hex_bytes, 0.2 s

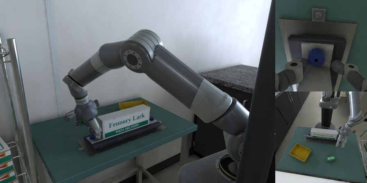R -200 530 915, 20 97 15, -59 0 80, 38, tips 0 -32 176, 30 125 157, 0 29 178, -30 125 157. Camera 591, 0 33 94, 100 -1 0

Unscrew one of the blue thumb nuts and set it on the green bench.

86A7B77D981D917894BE5800800800800800800800800800800800800
